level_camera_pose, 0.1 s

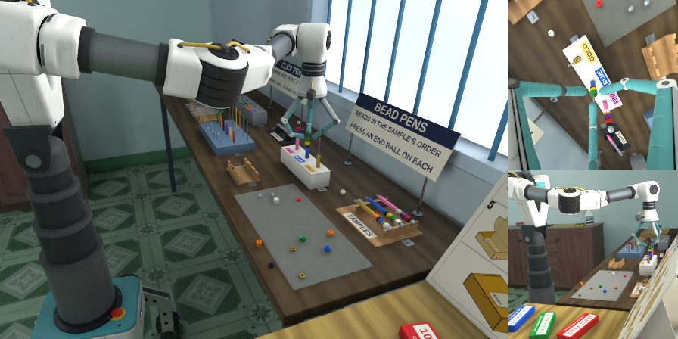R 156 417 961, 0 100 0, -78 0 63, 25, tips 0 -19 167, 16 10 167, -17 9 167. Base. Camera 506, 0 46 89, 100 0 0
R539604490500600500422500563025t500500500i500500500m500500500 B500500500

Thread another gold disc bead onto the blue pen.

R539593489500600500422500563042t500491501i508504500m493504500
